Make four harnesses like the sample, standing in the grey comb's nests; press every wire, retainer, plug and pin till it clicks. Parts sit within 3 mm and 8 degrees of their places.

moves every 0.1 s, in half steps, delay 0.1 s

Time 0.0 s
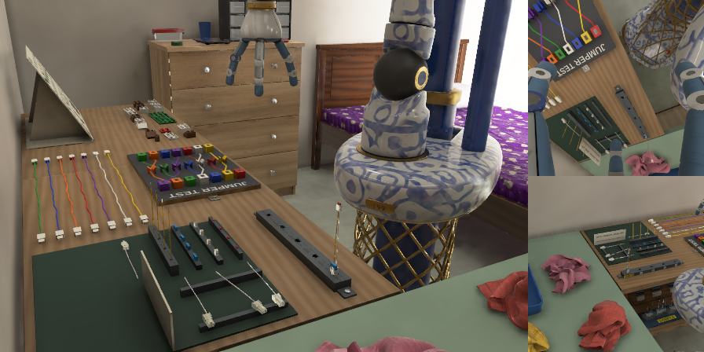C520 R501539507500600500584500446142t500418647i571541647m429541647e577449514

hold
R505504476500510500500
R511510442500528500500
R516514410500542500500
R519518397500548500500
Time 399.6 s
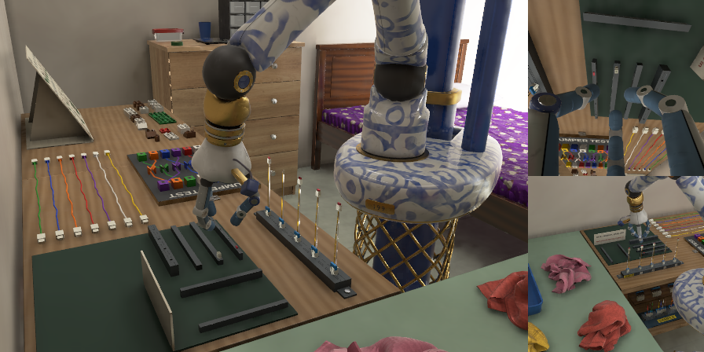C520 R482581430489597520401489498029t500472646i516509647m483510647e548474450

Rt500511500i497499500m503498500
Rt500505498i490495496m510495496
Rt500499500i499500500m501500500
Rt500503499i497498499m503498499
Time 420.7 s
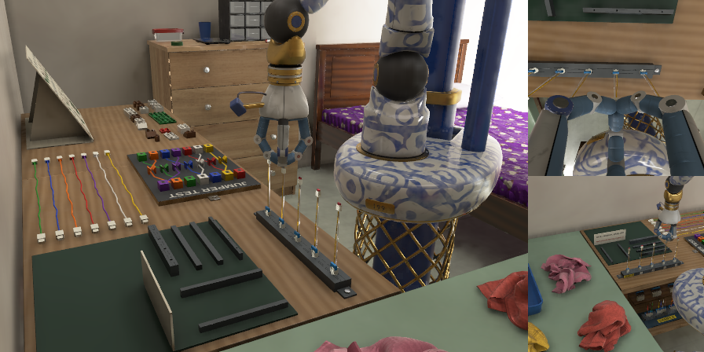C520 R511567456500600500506500600000t500493633i507504633m493504634e567452483

R502506501
hold
hold
R500500500i496498498
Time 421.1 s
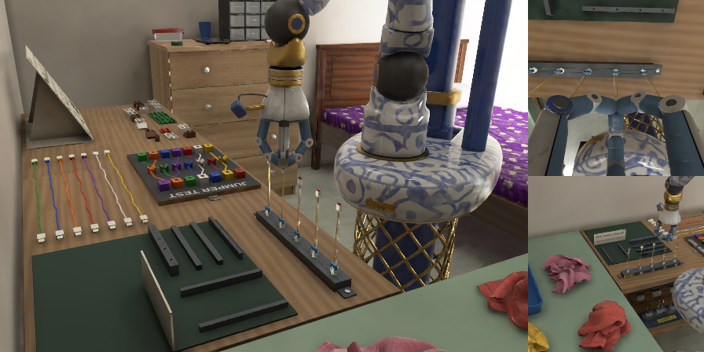C520 R511568457500600500506500600000t500493633i507504633m493504634e566452483

hold
hold
R500502500i495497497
R500504500
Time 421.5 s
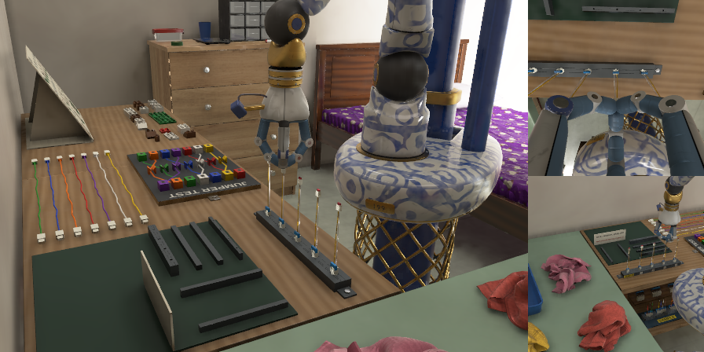C520 R511568457500600500506500600000t500493633i507504634m493504634e566452482

hold
hold
hold
hold
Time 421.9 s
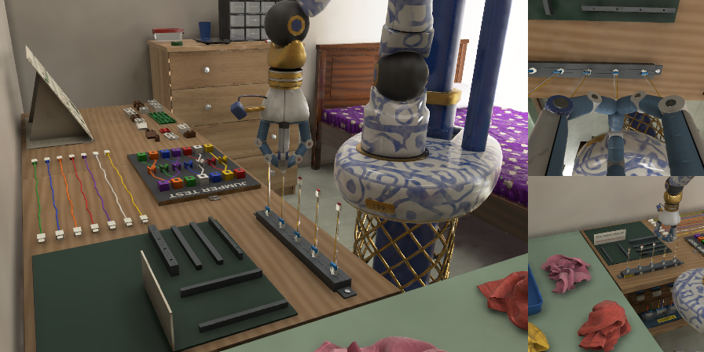C520 R511569457500600500506500600000t500493633i507504634m493504634e566452482

R500502500
R500504500
R500504500
R500506500
hold
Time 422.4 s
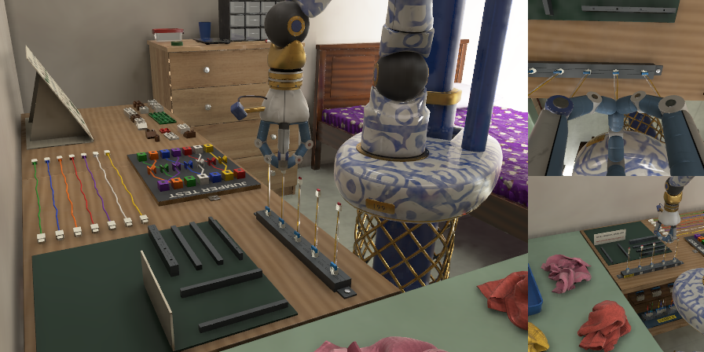C520 R511569457500600500506500600000t500493633i507504634m493504634e566452482

hold
R500508500
R500510500
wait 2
R502512501
R502514501
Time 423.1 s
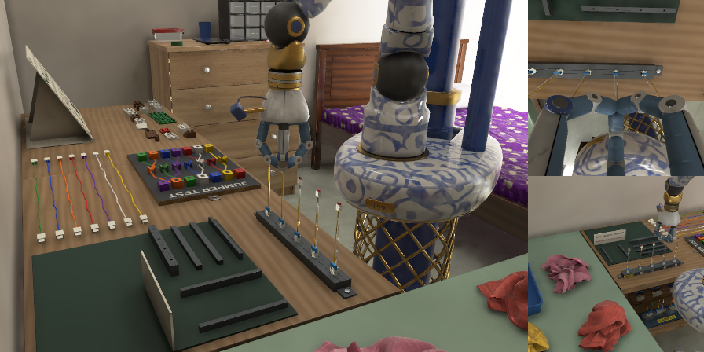C520 R511569456500600500506500600000t500493633i507504633m493504633e566452481

R500514500
hold
hold
hold
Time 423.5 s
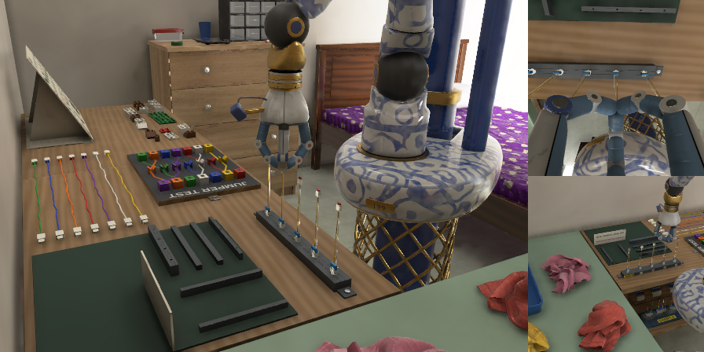C520 R511569456500600500506500600000t500493632i507504633m493504632e566453481

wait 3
R502514501
R502518501
hold
hold
R500504500
R502494500t500502500i496498499m504498499
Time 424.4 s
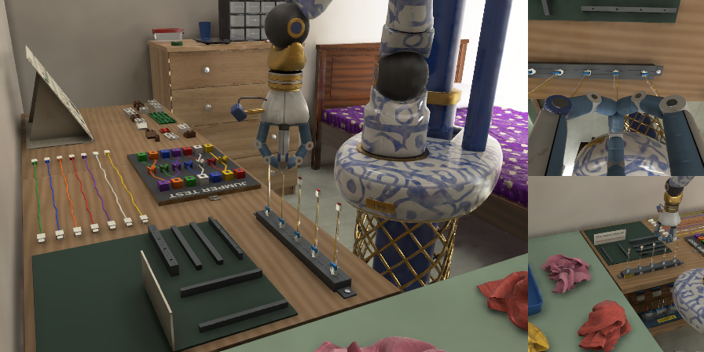C520 R511569457500600500506500600000t500493632i507504632m493504632e566453481

R500494500t500501499i499499499m501499499
Rt500499499i500500499m500500499
Rt500498499i502501499m498501499
Rt500494500i505503500m495503500
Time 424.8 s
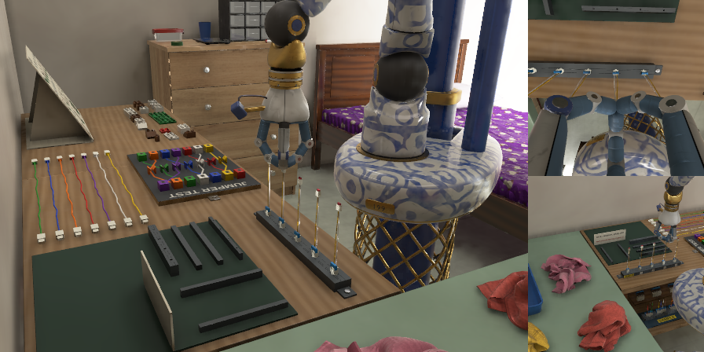C520 R511569457500600500506500600000t500492632i507504633m493504633e566452482

Rm495503500
hold
hold
hold
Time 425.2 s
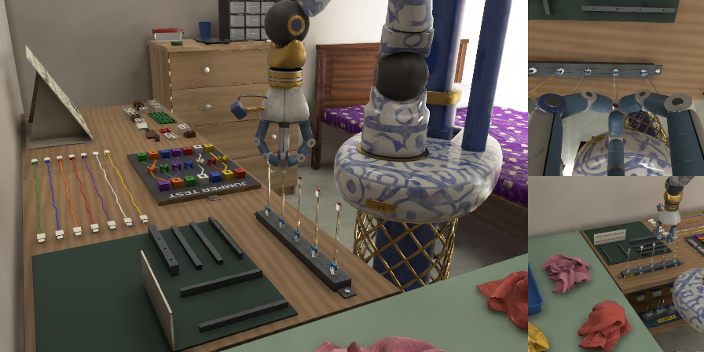C520 R511568457500600500506500600011t500486632i512507633m488507633e566452482

hold
R500496500
R500492500
R502492501500502500500
R502496501500504498500
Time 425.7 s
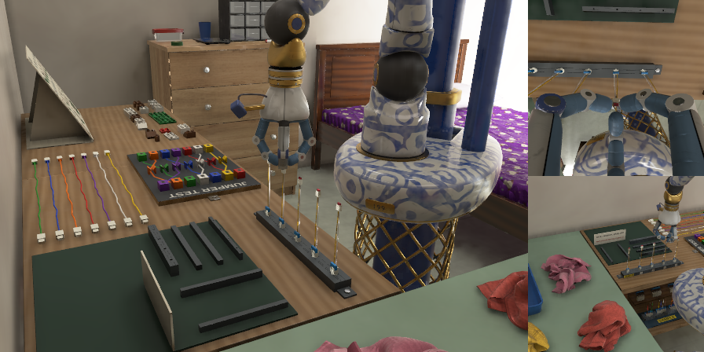C520 R511568457500600500506500600012t500486632i512507633m488507633e566452483

hold
R500500500500502500500
hold
R500500500t500505501i495497500m505497500
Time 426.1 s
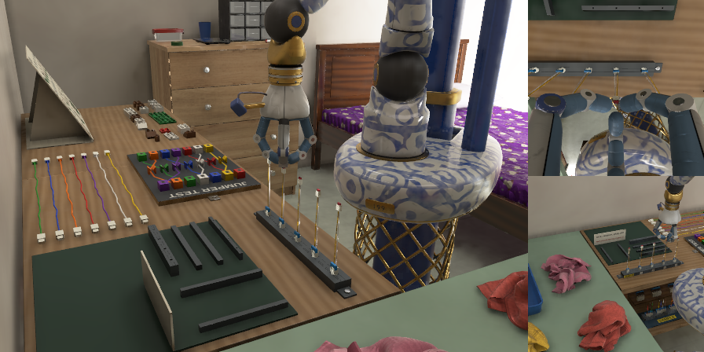C520 R511567457501600500508500600012t500486632i512507633m488507633e567452483

hold
Rt500505500
Rt500506499i495497499m505497499
Ri495497500m505497500
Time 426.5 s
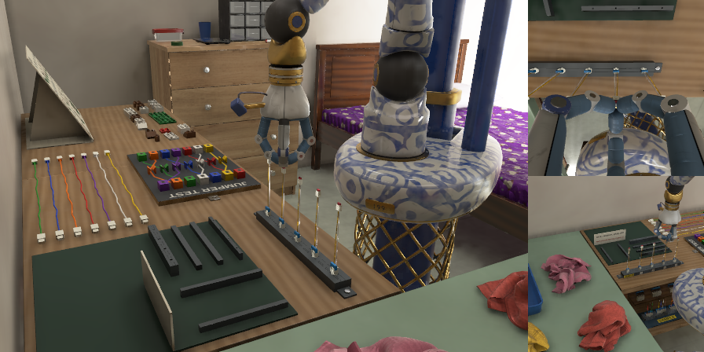C520 R511567457501600500509500600003t500491633i508505633m492505633e567452483

Rt500502498i496498497m503498497
Rt500503498i495497497m504497497
Rt500504497i495497496m505497496
Rt500504498
R500502500
R500506500
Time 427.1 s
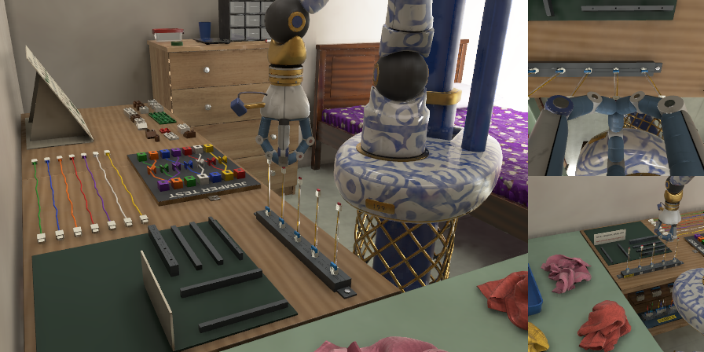C520 R511567457501600500508500600000t500493633i506504634m493504633e567452483

R500506500502502500500
R500506500m505497497
R500506500
R500506500
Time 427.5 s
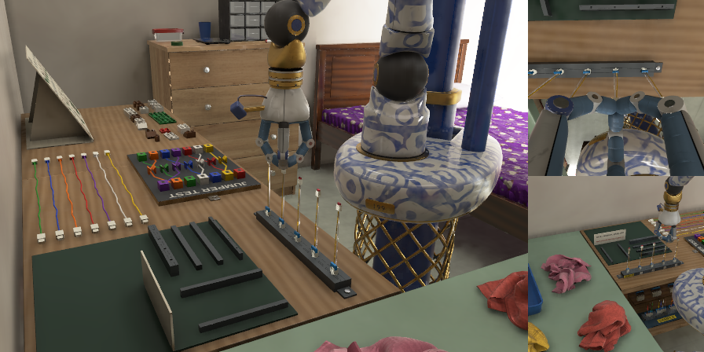C520 R511568457501600501509499600000t500493633i506504634m493504633e566452482

R500506500t500506496i492495494m508495494
R500506500t500509494i488493491m512493491
Rt500510494i488493490m513493490
Rm512493491
